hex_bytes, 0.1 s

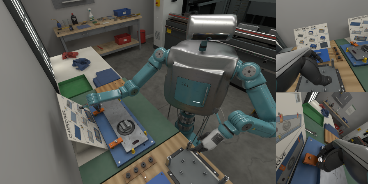R -358 780 733, 1 100 0, -18 1 98, 9, tips 13 34 124, 24 59 126, 6 57 125. L 241 656 354, -37 87 33, 65 -1 76, 37, tips 15 -11 124, 15 -82 126, 6 -44 74. Base. Camera 828, -4 65 76, 100 7 0

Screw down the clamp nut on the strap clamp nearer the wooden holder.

8048038098028055E5E1B8007F37FF7F98148018008128058008008008008008009C8800800800800800800800800800800800800
